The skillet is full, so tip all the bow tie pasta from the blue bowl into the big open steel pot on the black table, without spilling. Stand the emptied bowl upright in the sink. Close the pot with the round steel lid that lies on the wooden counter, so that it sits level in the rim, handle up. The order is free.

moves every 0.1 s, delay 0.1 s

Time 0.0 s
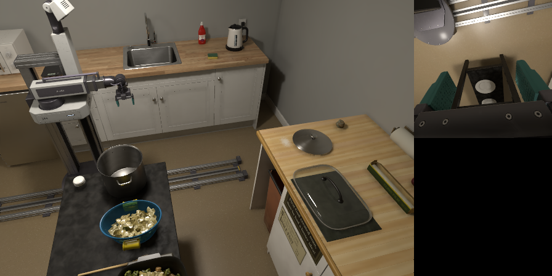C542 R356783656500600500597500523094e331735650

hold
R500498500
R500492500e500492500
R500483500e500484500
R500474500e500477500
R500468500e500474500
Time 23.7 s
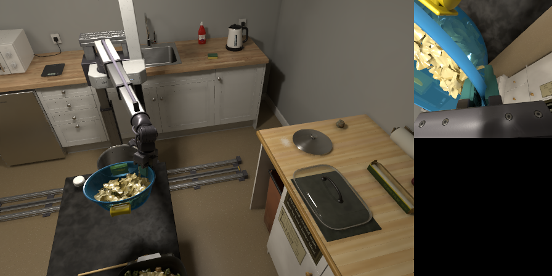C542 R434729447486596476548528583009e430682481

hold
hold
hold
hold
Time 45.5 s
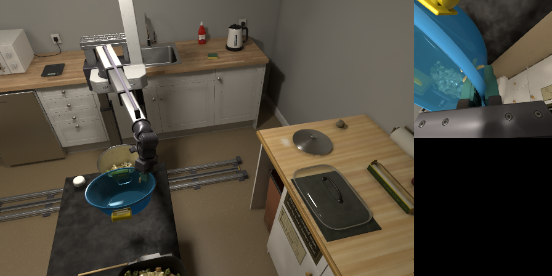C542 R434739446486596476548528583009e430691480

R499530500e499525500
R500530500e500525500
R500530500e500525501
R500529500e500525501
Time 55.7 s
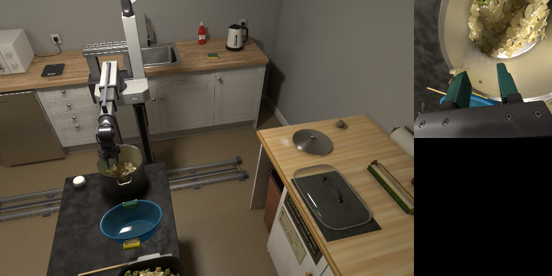C542 R375767497494599491564511576042e373718525

hold
hold
hold
R500502500
R501508500e500508500
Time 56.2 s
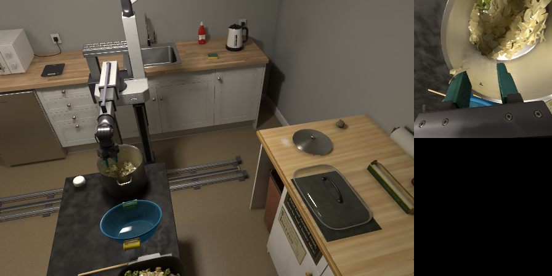C542 R374767498493599492565510576042e372718526

R501517500e500516500
R500526500e500523500
R500531500e499525499
R500531500e499525499
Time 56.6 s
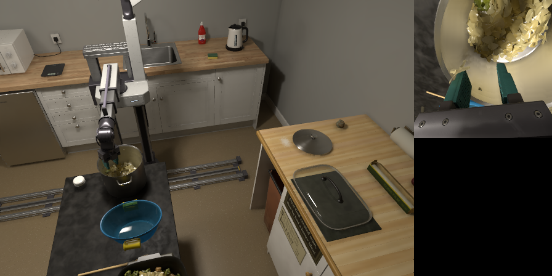C542 R374772498493599492565510576042e372723526

R500531500e500525500
R500527500e500525500
R500519500e500519500
hold
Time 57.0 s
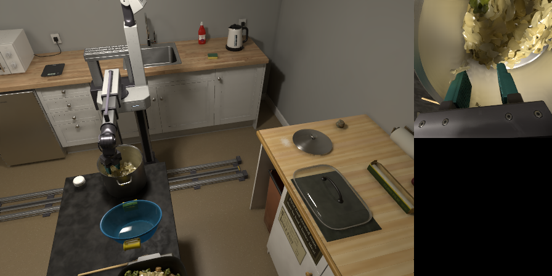C542 R374782498493599492565510576042e372734526

hold
hold
hold
hold
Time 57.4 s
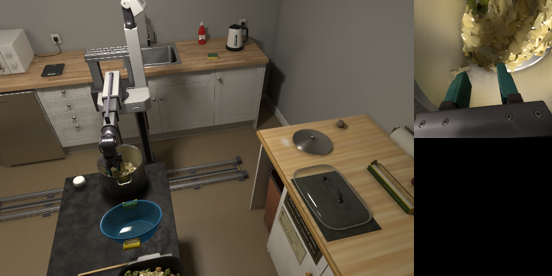C542 R374784498493599492565510576042e372736526

R499500498500499500500
R499500496500498500500
R498500494500496500500
R498500494500495500500
R499500495500494500500
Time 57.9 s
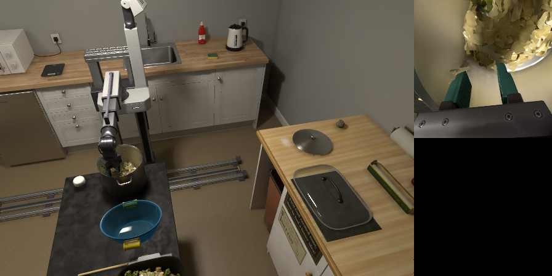C542 R374784496494599492562510578042e372736525

R501500495500494500500
R502500495500493500500
R502500495500493500500
R502500495500493500500
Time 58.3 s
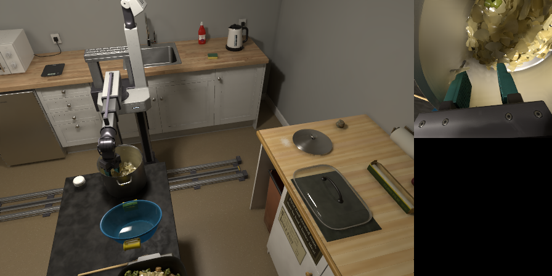C542 R374784494494599492555510583042e372736523

R502500495500493500500
R502500495500493500500
R502500496500494500500
R503500496500494500500
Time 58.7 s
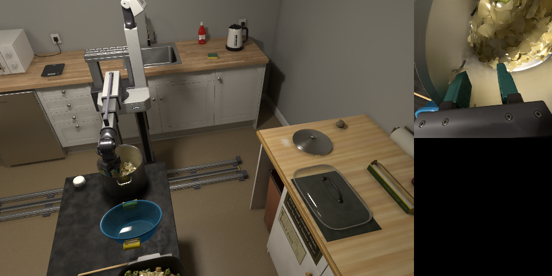C542 R375784492495599491547510588042e372736521

R503500495500493500500
R503500495499493500500
R503500495499493500500
R504500496500493500500
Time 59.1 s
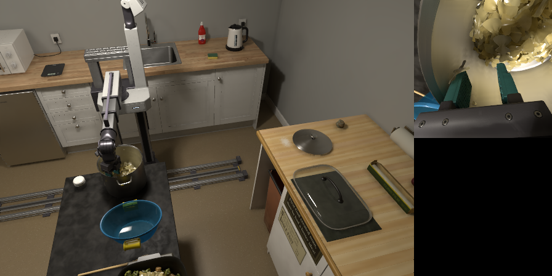C542 R376784490496599490539511591042e373736520

R504500497500493500500
R504500496500493500500
R504500497500494500500
hold
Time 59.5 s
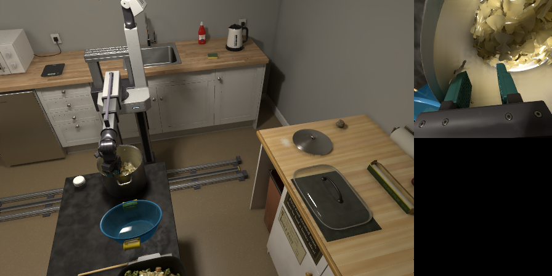C542 R377784489497599490530511595042e373736519

R499500500500503500500
hold
hold
R499500500
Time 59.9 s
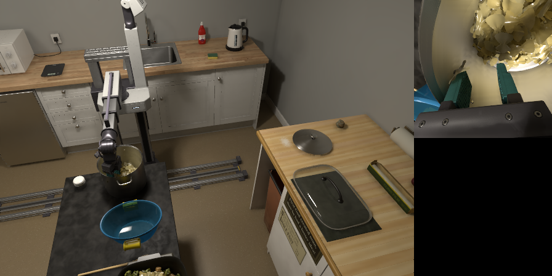C542 R377784489497599490532511594042e374736519

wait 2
R500500499499500500500
R501499499495499501500
R501498498492498503500
R501497498490498503500
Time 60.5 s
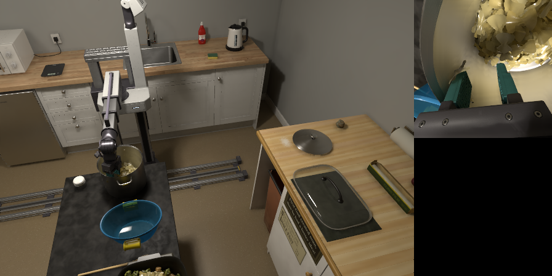C542 R377784489496599486531514594042e374736520

R502497498492497503500
R503498498495496501500
R504499498498494501500
R505500497500494500500
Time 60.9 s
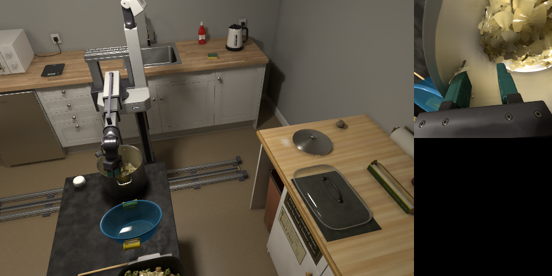C542 R378783489494597477526524594042e375736524

R506500498500493500500
R505500498500493500500
R505500499500493500500
R504500499500494500500
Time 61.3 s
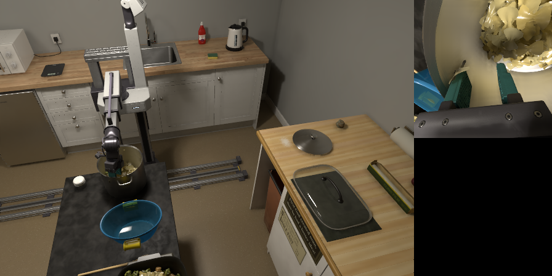C542 R380783488496597476517524595042e376736524

R505500499500494500500
R505500499500494500500
R505500499500493500500
R504500498500493500500
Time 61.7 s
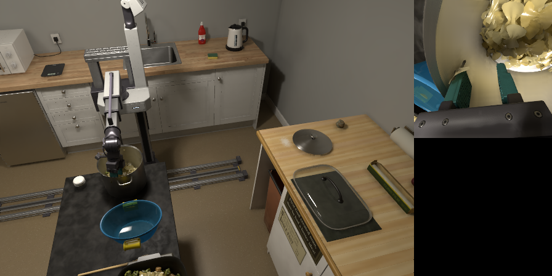C542 R382783488498597476509524597042e377736524

R505500498500493500500
R505500498500494500500
R506500499500494499500
R506500499500493499500
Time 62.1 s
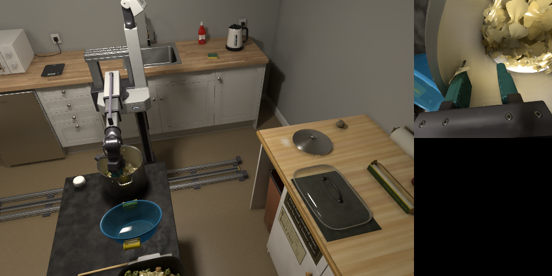C542 R383783487499597476501524597042e377736523

R505500500500494500500
hold
hold
R500500499
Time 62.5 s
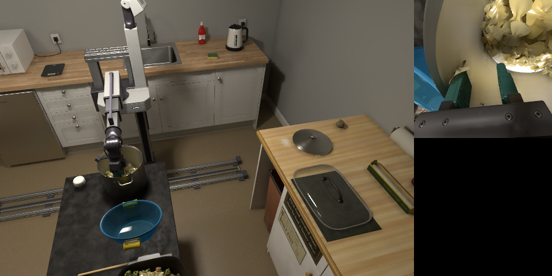C542 R385783487501597476495524597042e378736523

hold
R500500500
R500501505501500500500
R500501512503500500500
R499502519505500500500
R499502524506500500500
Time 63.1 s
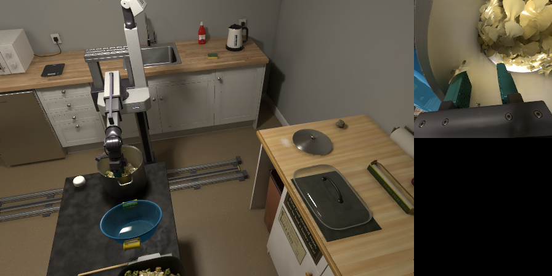C542 R385783490501598478495522597042e378736525

R499502526507500500500
R499502527508500500500
R499501519
hold
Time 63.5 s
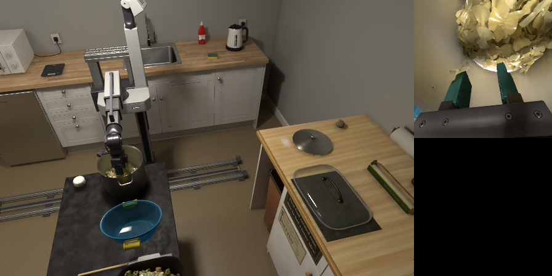C542 R384784500501599487495513599042e377736530

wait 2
R500500500500500500460
R500500500500500500460
R500500500500500500460
hold
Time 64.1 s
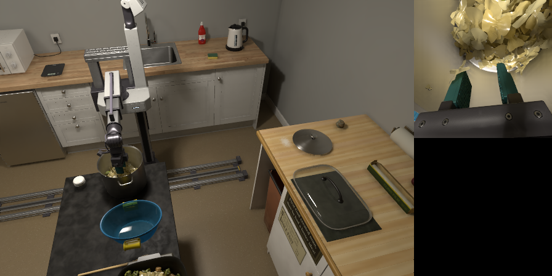C542 R384784501501599488495512599042e377736531

hold
R500500500500500500466
hold
hold
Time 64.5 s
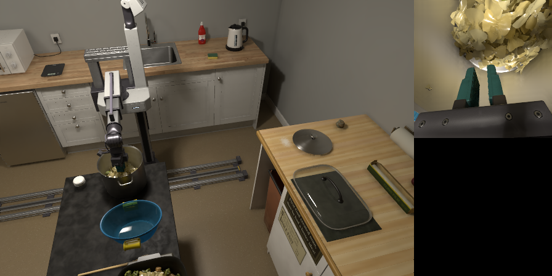C542 R384784501501599488495512599012e377736531

hold
hold
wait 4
R500496500e501496500
R500488500e501488500
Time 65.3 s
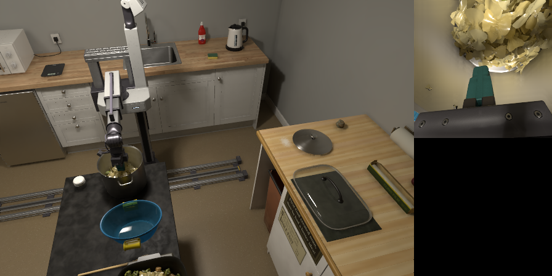C542 R384784501501599488495512599000e377736531

R500479500e501480500
R500472500e501475500
R500468500e501474501
R500469500e501475501
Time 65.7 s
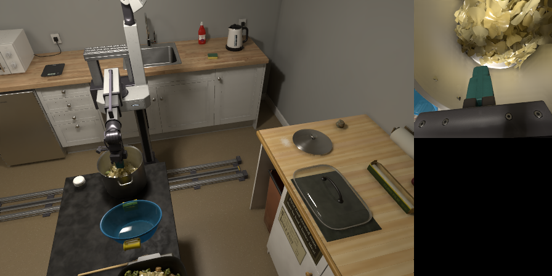C542 R384778501501599488495512599000e377729531

R500469500e501475500
R500471500e501475499
R500477500e501477498
hold
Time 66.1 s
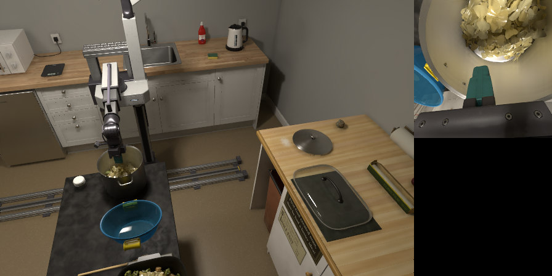C542 R384768501501599487495513599000e377719531

hold
hold
R507501492500502501540
R515500483499505501540
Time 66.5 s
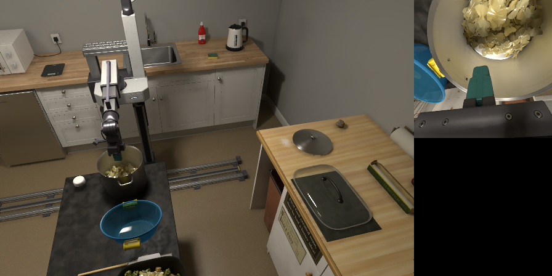C542 R384764501501599488495512599000e377716531

R526500472498508501540
R532499464498510501540
R535499460498511502540
R536499459497512502540
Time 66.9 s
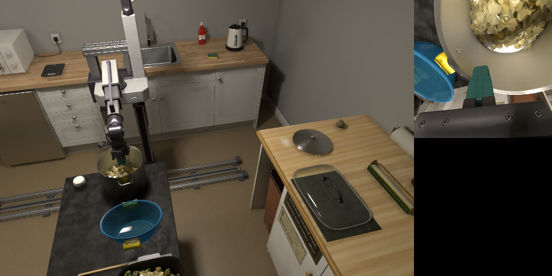C542 R392764492498599486504514599002e386716522

R536500460497512501500
R537499460497512501500
R537499459496512501500
R536499459496512501500
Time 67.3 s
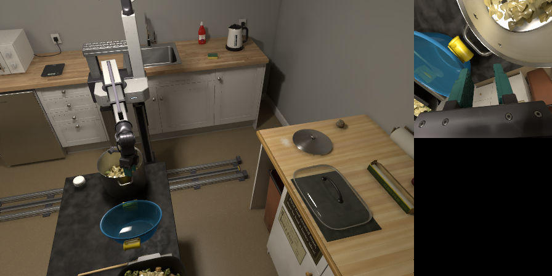C542 R407764476494598484519517597038e401716508

R536499459496512501500
R536499459496512500500
R536498459495513500500
R535498461495512500500
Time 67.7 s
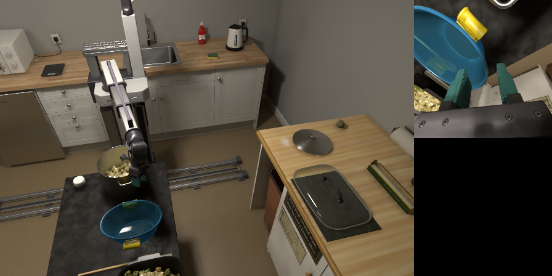C542 R421764460489597480535522591042e416716493

R530498467496510500500
R522499475497507500500
R512499487498504500500
R504499495
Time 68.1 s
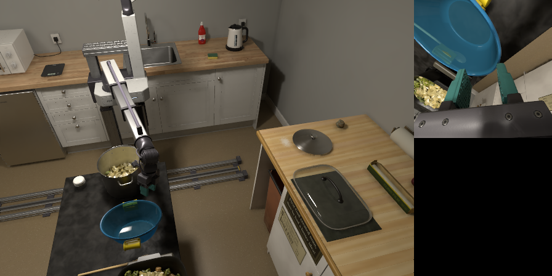C542 R433763448486596477547527584042e428716481

hold
hold
hold
R500500500
